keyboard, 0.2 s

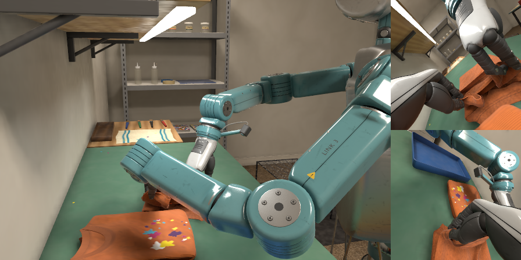R 20 347 743, 8 99 10, -61 13 -78, 0, tips 14 36 125, 21 49 125, 2 47 124. L -111 347 749, -5 93 37, 15 37 -92, 0, tips 15 -37 125, 22 -51 126, 5 -54 127. Base. Camera 414, 0 24 97, 100 0 0

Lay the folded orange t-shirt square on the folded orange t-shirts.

R> d1 f5 s4 i1 L> f5 s4 x1
